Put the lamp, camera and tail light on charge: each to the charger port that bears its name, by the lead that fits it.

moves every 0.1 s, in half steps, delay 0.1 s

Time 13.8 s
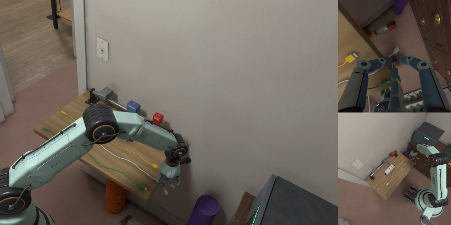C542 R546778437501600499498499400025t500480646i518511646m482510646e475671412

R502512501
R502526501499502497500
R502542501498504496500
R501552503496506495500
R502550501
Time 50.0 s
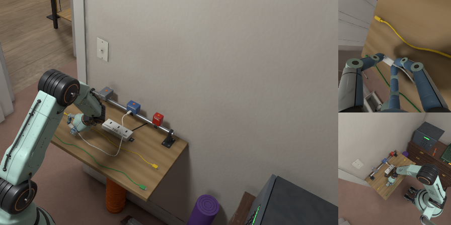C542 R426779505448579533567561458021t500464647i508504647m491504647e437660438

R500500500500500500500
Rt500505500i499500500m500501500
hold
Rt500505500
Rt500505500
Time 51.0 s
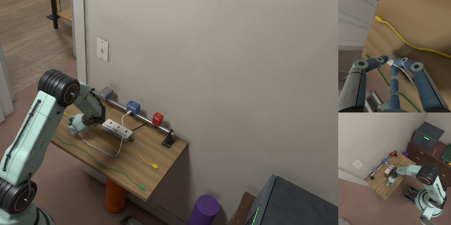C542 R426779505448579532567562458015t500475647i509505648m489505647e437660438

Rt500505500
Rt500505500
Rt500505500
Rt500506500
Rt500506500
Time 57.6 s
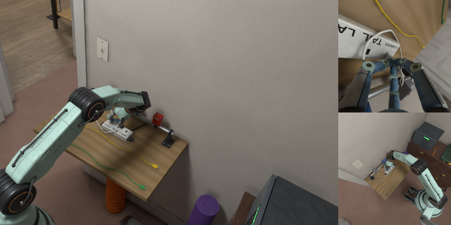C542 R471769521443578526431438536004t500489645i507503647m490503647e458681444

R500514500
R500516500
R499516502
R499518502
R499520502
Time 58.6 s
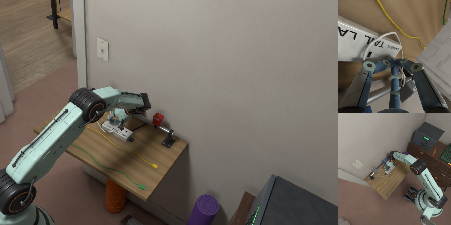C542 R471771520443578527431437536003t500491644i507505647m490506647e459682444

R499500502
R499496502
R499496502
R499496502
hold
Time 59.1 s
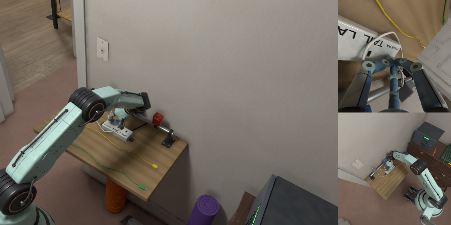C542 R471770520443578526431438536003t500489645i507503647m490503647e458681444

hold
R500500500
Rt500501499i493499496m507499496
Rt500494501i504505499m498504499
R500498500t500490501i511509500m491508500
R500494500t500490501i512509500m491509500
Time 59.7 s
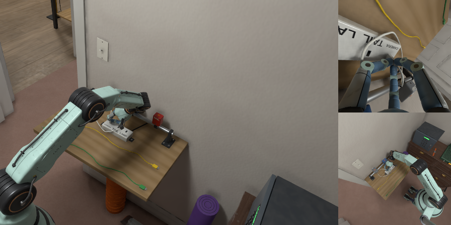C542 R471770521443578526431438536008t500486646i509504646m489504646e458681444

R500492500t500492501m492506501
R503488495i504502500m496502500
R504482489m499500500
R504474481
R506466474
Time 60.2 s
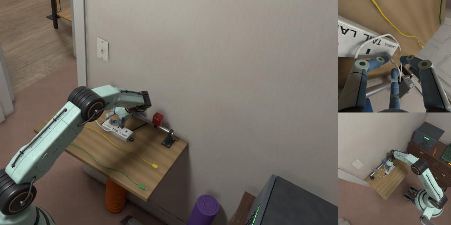C542 R471766519443578527431438536030t500476647i519511647m481511646e458679443

R507456465
R507452460t500502500
R505468473
hold
hold
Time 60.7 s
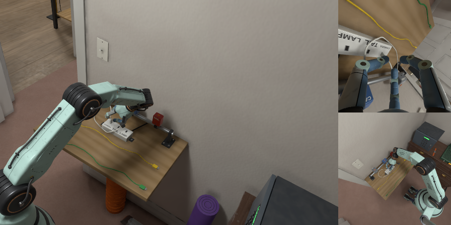C542 R472757511444578527431438536029t500477647i519511647m481511646e456670436

hold
hold
R494496499496504500500t500507500i495497500m505498500
R485490498487510499500t500512500i490494500m510494500
R469480493476520497500t500505500i496498500m504498500
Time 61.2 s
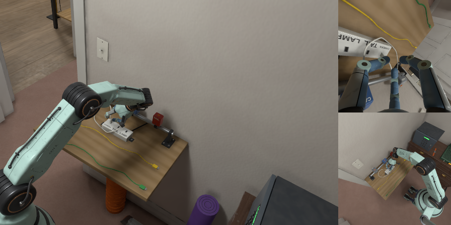C542 R472756511444579526432439540023t500481647i517510647m483510647e456670436

R452474491466532494500t500509495i488493494m512493494
R440468488461540491500t500503500i496498500m504498500
R432466486459546487500t500510496i488493494m512493494
R426472484457552486500t500518489i479488484m521488484
R418478482458556485500t500498501i502501501m498501501
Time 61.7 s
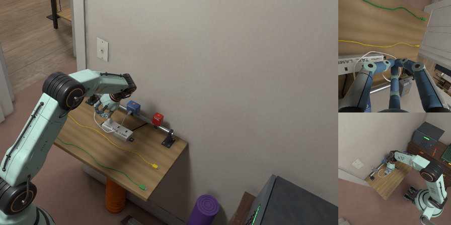C542 R457749507458589515450463578000t500492645i506503644m494503644e443659432

R416490481461556484500t500499501i500500501m499501501
R416502481466556482500
R409510481470560480500t500505498i494497497m506497497
R399512478472562477500t500513493i484491489m516491490
R400512476479562476500t500501500i499500500m500500501
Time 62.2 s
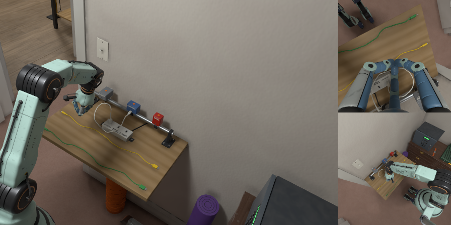C542 R433749502479598502498497600000t500492645i506503645m493504644e427649426

R405512477488560477500t500497501i503502502m497502502
R415520478494552478500t500497501m497502502
R427532483497544482500t500499501
R451542489499530490500
R474550494500516496500
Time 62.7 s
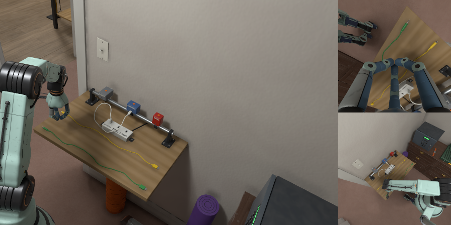C542 R411755496498600500545501589004t500490646i509505646m491505646e415645423

R490554497501508498500
R498550499
R500538500500500500500
R500522500
R500510500
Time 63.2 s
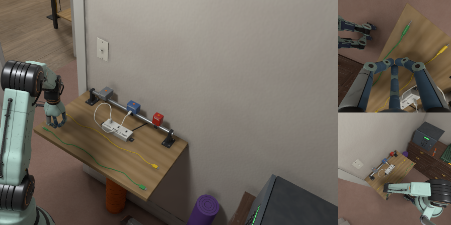C542 R408767496500600500549500587004t500490647i509505646m491505646e414649429

hold
hold
hold
R498512499500506500500t500505500i496498500m504498500
R495526497500514500500
R490542497500522500500t500505500i496498500m504498500
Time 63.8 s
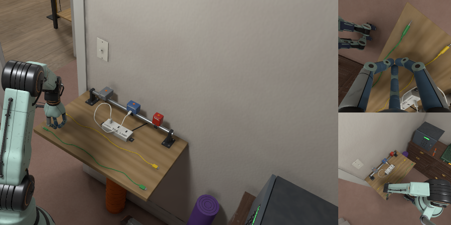C542 R408769495500600500551500586003t500491647i508505646m492505647e414650431

R489554496500526500500t500503498i497498498m503498498
R491552495500522500500t500506497i494496497m506496497
R495542497502516501500
R498526499503510499500m506496497
R500514500
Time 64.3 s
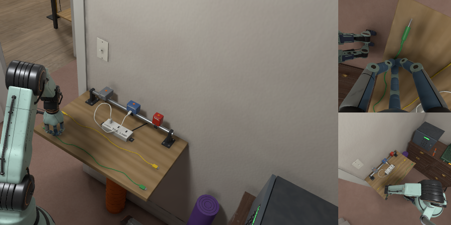C542 R406781495499600500567500575000t500493647i507504647m493504647e413654437

R500506500500500500500t500506497i493495496m507495496
hold
hold
R491504507
R481504517500498500500
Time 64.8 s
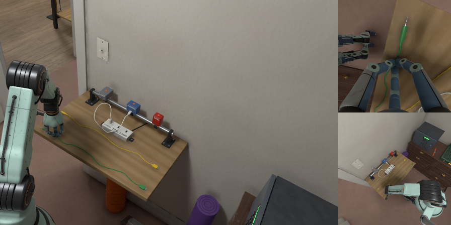C542 R406783495500600500568500573000t500494647i506504647m494504647e413655438

R466504531
R452504542500496500500
R444502548m507496496
R440502551500496500500
R443502550
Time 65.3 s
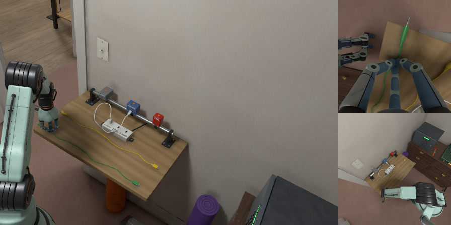C542 R396783503500600500566500575000t500494647i506504647m494504647e408659443

R449502547
R461502535502498501500
R473500522
R487500511499498502500
hold
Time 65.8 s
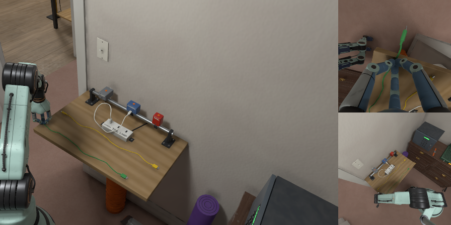C542 R385783513500600500565500576000t500494647i506504647m494504647e402665449

hold
R500502500
hold
hold
Ri494496497m505496497
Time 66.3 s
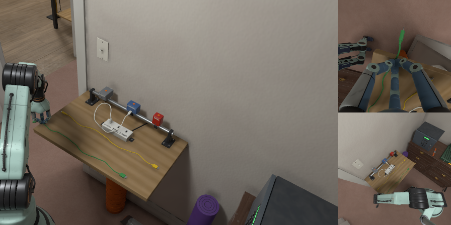C542 R384783514500600500565500576000t500494647i506504647m494504647e402665449

Rt500499499i499500498m501499498
Rt500490499i507504499m493503499
Rt500486500i511506500m489506500
Rt500486500
Rt500493501
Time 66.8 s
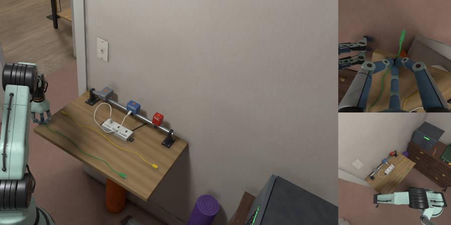C542 R384783514500600500565501576011t500486646i511507646m489507646e402665449

Rt500498500i505503500m496502500
R500500500i502501500
R500498500t500501500m497501500
R500494500m499500500
R499488502502496501500
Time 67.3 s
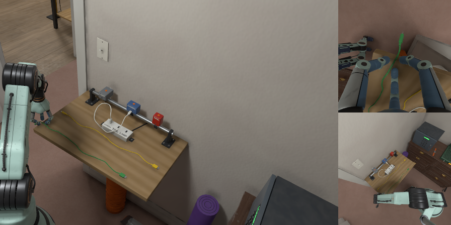C542 R384783514500600500565501576026t500479647i518510647m482511646e402665449

R494482503503484502500m501500500
R487482506505470503500
R480486511506450506500
R473490514508436507500
R471492513509436508500
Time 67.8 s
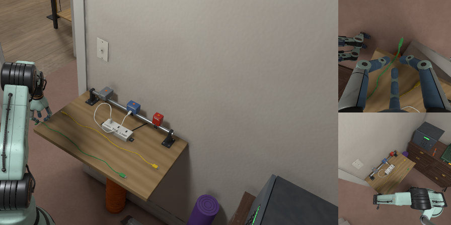C542 R381779515497600503545499589026t500480647i518510647m482511646e402663447

R477494512508444507500
R483496509506458506500
R490498506504474505500
hold
R499500502500498500500
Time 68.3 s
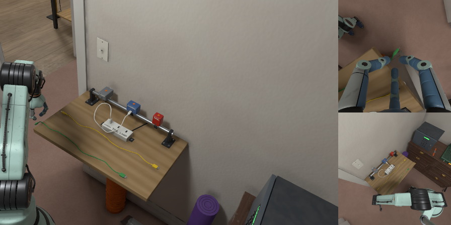C542 R375777518489599506501494600026t500480647i518510647m482511646e401663447

hold
hold
R497512501
R497526501498502499500
R494542503499502497500
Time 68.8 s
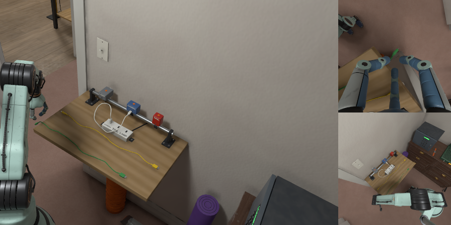C542 R375778518489599506500494600026t500480647i518510647m482511646e401664448

R492554505500504496500
R494552503
R495542504499502497500
R497528501
R497516501
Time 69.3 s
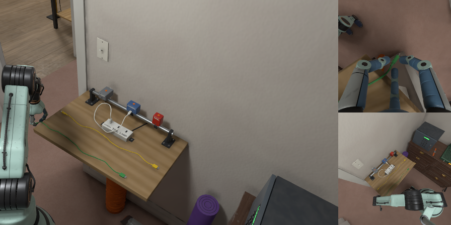C542 R374791519492600505503495600026t500480647i518510647m482511646e398671454

R500506500
hold
R500500500
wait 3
R502502501
R502506504
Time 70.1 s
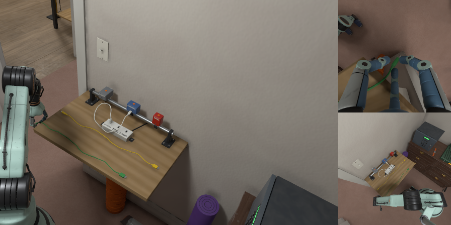C542 R373793519493600505503495600026t500480647i518510647m482511646e398673455

hold
R502502501
hold
hold
Rt500505500i495497500m504497500
hold
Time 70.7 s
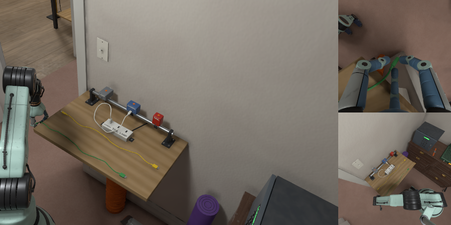C542 R374794520493600505503495600026t500480647i518510647m482511646e398673455

Rt500505500i495497500m504497500
Rt500505500i495497500m504498500
Rt500505500i495497500m504498500
Rt500505500i495497500m504498500
Ri494497500m505497500
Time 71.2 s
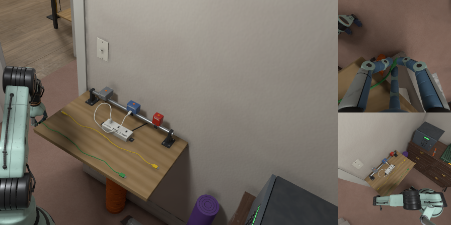C542 R374794520493600505503495600011t500487647i511506647m488507647e398673455

Rt500503498i496497497m504498498
Rt500506496i492495494m508495495
hold
Ri494497496m506496496
hold
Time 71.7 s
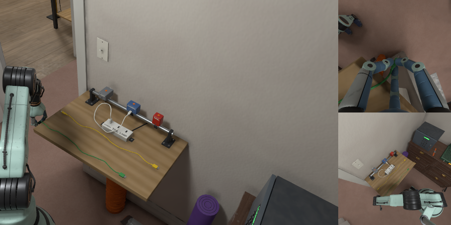C542 R374794520493600505503495600006t500489646i509505646m489506647e398673455

hold
R500498500t500508496i490495494m510493494
R500494500t500512494i485492491m515490491
R498480499m515490490
R497464501
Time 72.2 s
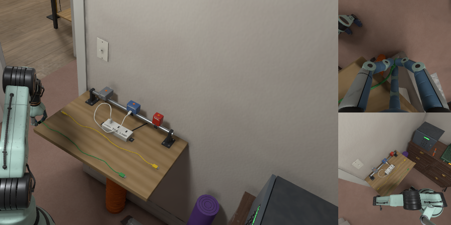C542 R374793520493600505503495600006t500490646i508505646m489506646e398673455

R498444503
R501432505500502500500
R516426509504506500500
R532430512509510501500
R555432516514516499500
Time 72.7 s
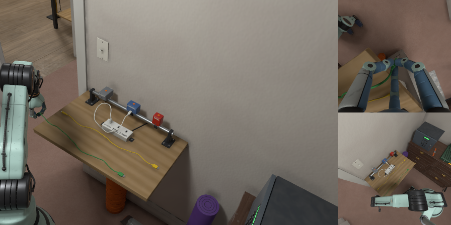C542 R375778521493599507505493600005t500490646i508504646m490506646e400665449

R576436521519522499500
R585438522522524502500
R588440524525524501500
R588442524525524501500
R588442524526526499500
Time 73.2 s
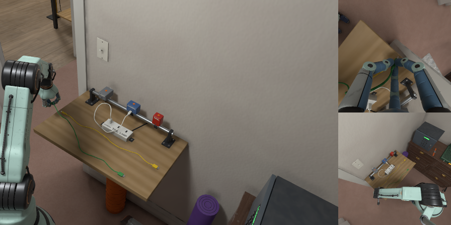C542 R395760527495596527524475594005t500490646i508504646m490506646e409654438

R589446518526526499500
R591452507525528501500
R594464490524530503500
R597476473524532503500
R603488459524532503500
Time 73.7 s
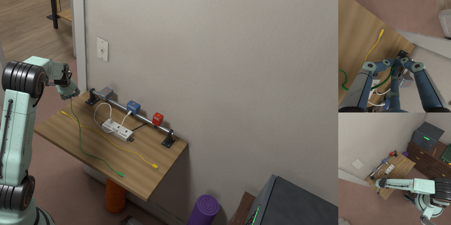C542 R420746531503587549547455576005t500490646i508504646m490506646e416647426

R608494447522530502500
R605496443522526499500t500512493i487493492m514489490
R601496446523522497500
R600496448521520496500
R602496449519520495500
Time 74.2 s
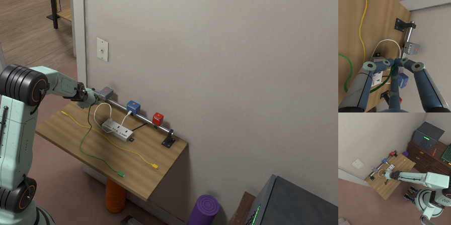C542 R448744517517574565564442550005t500490646i508505646m489506646e421641413

R607496449521524496500
R608494447524526498500
R606496446526528504500
R602498449527530509500
R601502450530532515500
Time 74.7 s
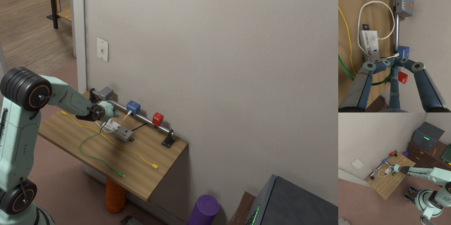C542 R476742503533559574572434521005t500490646i508505646m489506646e426641408

R597508453530532520500
R593524460528528519500
R586538467525522517500
R579550477520518514500
R567556484515514511500
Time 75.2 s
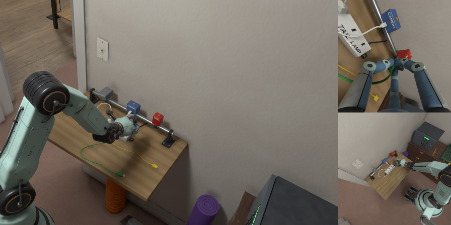C542 R503747492543546578584447485005t500490646i508505646m489506646e439646413

R551552493509508508500
R535542500505504503500
R520528502
R510516503
hold
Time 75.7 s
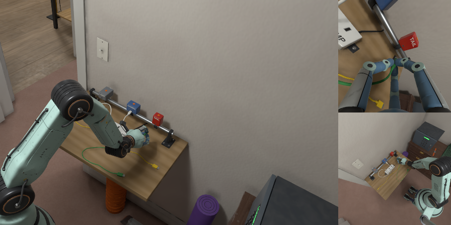C542 R515759490545542578585454475005t500490646i508505646m489506646e453656419

R500502500
hold
hold
R503500506502500501500
R509500517504498500500
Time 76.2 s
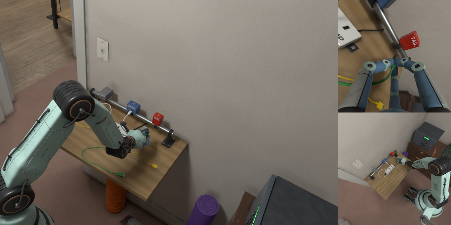C542 R516760490546542578585454475005t500490646i508505646m489506646e454656420

R515500530508496498500
R519500539508496498500
R516500532508498498500
R508500521505498499500
R504500509
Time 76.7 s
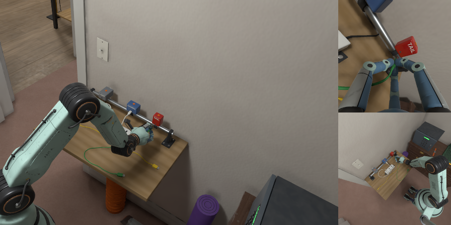C542 R520759498544536582585455474005t500490646i508505646m489506646e457661423

Rt499512494i488493493m515488490
hold
hold
R507500509501500498500t499513493
R511502516
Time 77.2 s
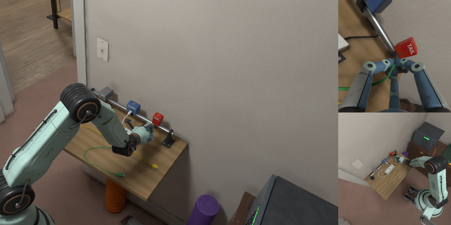C542 R520759499544536582585455474005t500489646i508504646m489505646e458662423

R510502518
R508500514
R505498508
R504500505
R505500508
